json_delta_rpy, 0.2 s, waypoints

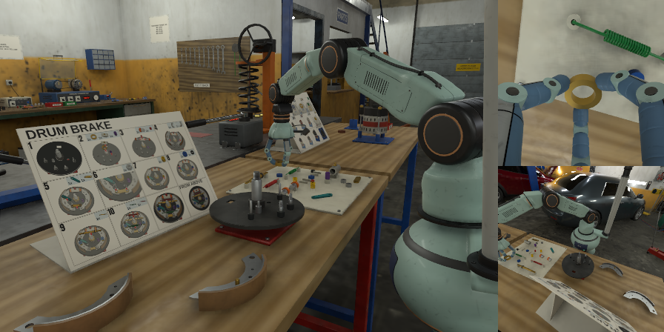R 541 -377 40, 0 -1 -100, 17 99 -1, 33, tips 0 -22 146, 22 13 146, -23 13 146. Base. Camera -9 787 355, 49 -83 -25, -86 -51 -1

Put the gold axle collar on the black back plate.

{"arm": {"position": {"x": 0.0, "y": 0.2, "z": -0.2}, "grip": 0.13, "thumb": {"thumb_x": 0.0, "thumb_y": 18.4, "thumb_z": -9.0}, "index": {"index_x": -24.4, "index_y": -13.6, "index_z": -13.5}, "middle": {"middle_x": 25.5, "middle_y": -13.9, "middle_z": -14.5}}, "base": {"forward": -0.2, "left": -0.1, "turn_left": 0.0}}
